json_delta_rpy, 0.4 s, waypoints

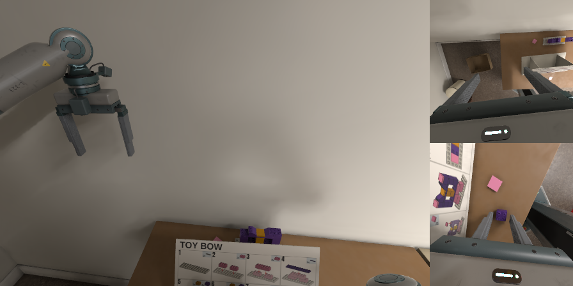R 241 -85 801, 1 0 -100, -100 -5 -1, 48. L 598 313 1278, 0 0 -100, 0 -100 0, 128. Base. Camera 146 3 1568, 86 1 -50, 2 -100 0

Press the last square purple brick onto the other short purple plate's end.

{"right": {"position": {"x": -0.1, "y": -0.2, "z": -24.5}, "rotation": {"roll": 0.0, "pitch": 0.1, "yaw": 0.5}}, "left": {"position": {"x": -0.1, "y": 0.1, "z": 0.1}}, "base": {"forward": -0.2, "left": -0.2, "turn_left": 0.0}}
